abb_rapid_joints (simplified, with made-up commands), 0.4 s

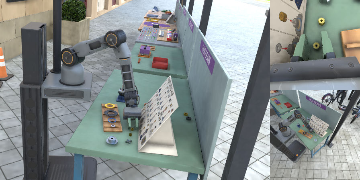R joints 29 54 110 -110 47 -20, 423 -346 877, 4 -81 -58, -100 -6 1, 28. Torso joints 578. Base. Camera 227 -1645 1617, 13 92 -37, 99 -10 11
MoveAbsJ [28.6,53.8,109.7,-109.6,47.4,-19.6], v10, fine, tool0;
g_MoveTo 28.2;
Set_torso [578.3];
Set_base [0.0,0.0,0.0];

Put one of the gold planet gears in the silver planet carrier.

MoveAbsJ [28.6,53.8,109.8,-109.7,47.3,-19.5], v10, fine, tool0;
g_MoveTo 18.1;
